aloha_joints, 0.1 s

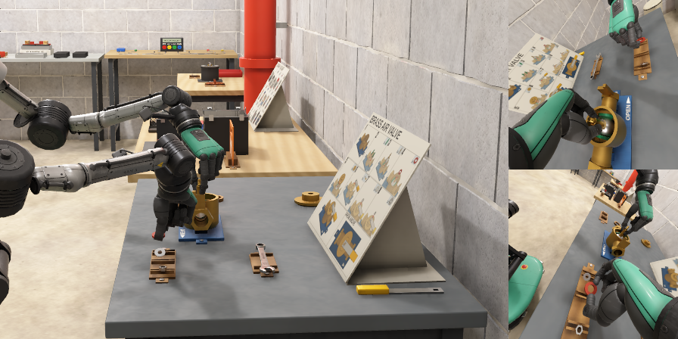R joints 30 51 -36 99 88 -71 -44, 424 -186 56, -15 5 -99, 31 95 0, 9, tips 18 29 107, 18 62 108, 7 44 64, -10 41 58, -21 40 52. L joints 44 19 -34 81 58 -75 -34, 549 57 96, 0 -1 -100, -44 90 -1, 2, tips 15 -34 124, 17 -57 126, 7 -45 62, -10 -43 56, -22 -41 51. Torso joints 338. Base. Camera 190 -1790 534, 25 95 -20, 97 -25 0
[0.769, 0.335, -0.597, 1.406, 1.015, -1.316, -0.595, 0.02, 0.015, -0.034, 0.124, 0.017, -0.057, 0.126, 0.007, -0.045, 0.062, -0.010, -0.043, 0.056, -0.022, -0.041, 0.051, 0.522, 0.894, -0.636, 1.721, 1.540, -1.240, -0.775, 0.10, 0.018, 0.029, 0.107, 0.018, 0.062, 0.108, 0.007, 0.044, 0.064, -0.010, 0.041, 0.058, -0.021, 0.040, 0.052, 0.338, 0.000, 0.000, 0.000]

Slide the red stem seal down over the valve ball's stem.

[0.770, 0.335, -0.597, 1.407, 1.014, -1.317, -0.593, 0.00, 0.019, -0.052, 0.117, 0.019, -0.040, 0.119, 0.007, -0.045, 0.062, -0.010, -0.044, 0.055, -0.021, -0.041, 0.052, 0.542, 0.907, -0.655, 1.725, 1.557, -1.236, -0.769, 0.00, 0.018, 0.031, 0.105, 0.019, 0.058, 0.107, 0.007, 0.044, 0.063, -0.010, 0.041, 0.057, -0.021, 0.041, 0.052, 0.339, 0.000, 0.000, 0.000]
